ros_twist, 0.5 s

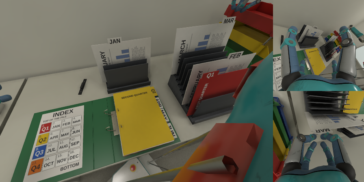R 280 -742 1078, 6 33 -94, 93 33 17, 19, tips 0 -16 123, 16 0 123, 0 17 123, -16 0 123. L 450 90 1075, 31 -93 -18, 6 -17 98, 126, tips 0 73 123, 73 0 123, 0 -73 123, -73 0 123. Base. Head -40 52. Camera 133 -48 1214, 47 -40 -79, -64 -77 0

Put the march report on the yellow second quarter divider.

right_twist: {linear: {x: -0.011, y: 0.021, z: -0.062}, angular: {x: -0.01, y: 0.01, z: -0.01}}
right_gripper: {position: 0.020}
right_thumb: {thumb_x: 0.000, thumb_y: 0.000, thumb_z: 0.000}
right_index: {index_x: 0.000, index_y: 0.000, index_z: 0.000}
right_middle: {middle_x: 0.000, middle_y: 0.000, middle_z: 0.000}
right_ring: {ring_x: 0.000, ring_y: 0.000, ring_z: 0.000}
left_twist: {linear: {x: 0.000, y: 0.000, z: 0.000}, angular: {x: 0.00, y: 0.00, z: 0.00}}
left_gripper: {position: 0.126}
left_thumb: {thumb_x: 0.000, thumb_y: 0.000, thumb_z: 0.000}
left_index: {index_x: 0.000, index_y: 0.000, index_z: 0.000}
left_middle: {middle_x: 0.000, middle_y: 0.000, middle_z: 0.000}
left_ring: {ring_x: 0.000, ring_y: 0.000, ring_z: 0.000}
cmd_vel: {linear: {x: 0.000, y: 0.000}, angular: {z: 0.000}}
head: {pan: 0.00, tilt: 0.00}
